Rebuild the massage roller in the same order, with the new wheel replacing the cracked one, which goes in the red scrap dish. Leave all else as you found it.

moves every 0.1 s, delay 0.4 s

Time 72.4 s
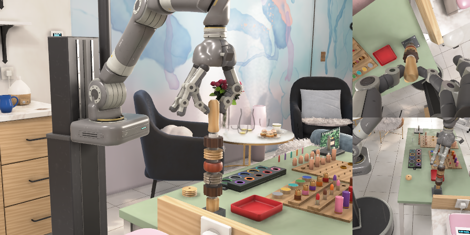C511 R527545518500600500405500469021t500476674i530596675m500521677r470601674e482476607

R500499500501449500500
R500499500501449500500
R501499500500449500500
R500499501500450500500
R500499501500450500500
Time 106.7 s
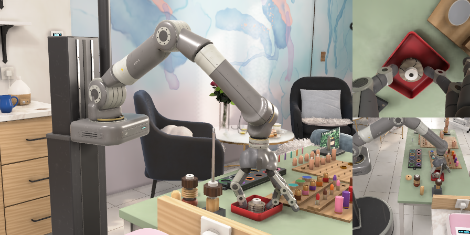C511 R564624549500600499598500482056t500459676i530615664m500538678r470616664e501497599

R500492500
hold
hold
hold
Rt500497501m500503501
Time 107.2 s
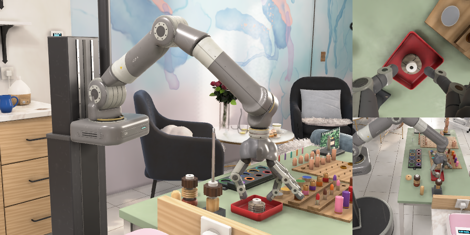C511 R564616549500600499598500482056t500459676i530624657m500539678r470624658e499494600

Rt500485504m500515504
Rt500466505m500533504
Rt500455500m500543500
Rm500538496
hold
Rt500488496
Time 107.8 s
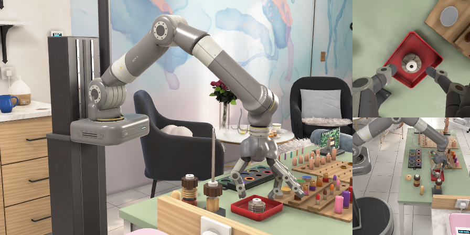C511 R564616549500600499598500482071t500452678i530624657m500547681r470625657e499494601

Rt500492497m500503499
Rt500495498
Rt500506499m500491500
Rt500511500m500488500
Rt500511500m500488500
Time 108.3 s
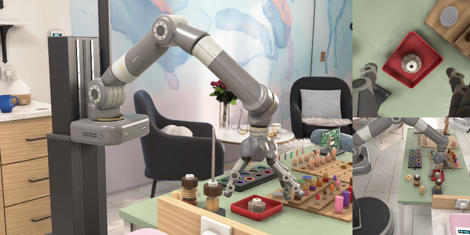C511 R564616549500600499598500482152t500411677i530624657m500590678r470625657e499494601

Rt500510499m500489499
Rt500508500m500489500
Rt500507500m500489500
Rt500506500m500488500
Rt500506499m500488500
